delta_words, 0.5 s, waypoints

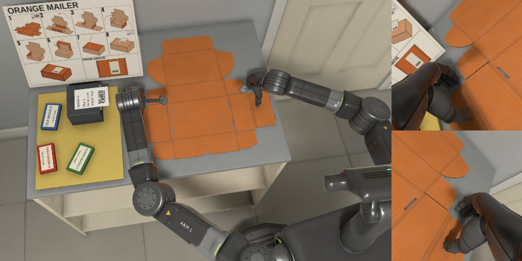R 245 1229 710, 3 99 -12, -24 12 96, 67, tips 15 6 125, 21 87 125, 4 87 125, -12 89 122, -27 91 109. L -166 1229 645, 1 99 -11, 7 -11 -99, 66, tips 15 -6 125, 21 -87 125, 4 -87 125, -12 -89 122, -27 -90 109. Base. Camera 2048, 2 91 42, 100 -2 0

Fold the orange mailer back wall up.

R right 29 down 1 near 26 tipnear 1 tipright 1 open 1t500500500i500502501m500502501r500500500l500500500 L right 43 down 1 near 27 tipnear 2 open 1t500500500i500498500m500499500r500500500l500500500 B500500500
